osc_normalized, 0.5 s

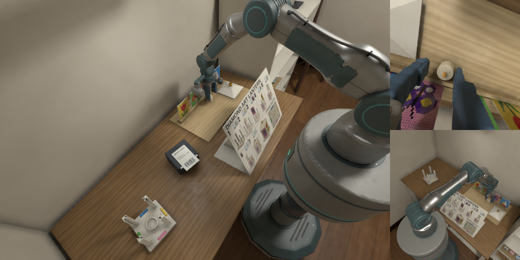R 689 -84 57, -1 0 -100, -8 100 0, 54. Base. Camera 178 533 823, 44 -40 -80, -76 -65 -9

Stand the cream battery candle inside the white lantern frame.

[-0.002, -0.014, -0.084, 0.007, 0.002, 0.006, -0.20, 0.000, 0.000, 0.000]
